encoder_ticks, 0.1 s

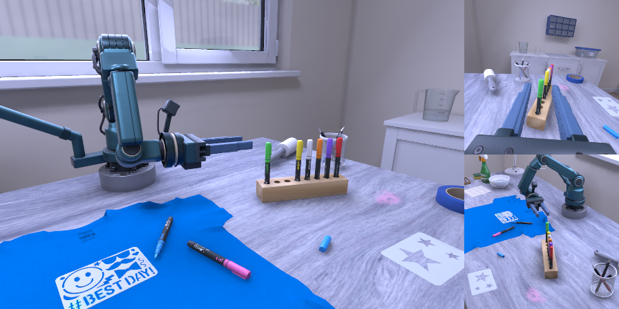R joints 15 49 102 87 89 28, 303 157 149, 21 98 -4, 98 -21 0, 36. Camera 762 -229 310, -75 59 -30, 62 79 -1
2216,2607,3213,3032,3064,2369,36

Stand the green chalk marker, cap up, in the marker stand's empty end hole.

done
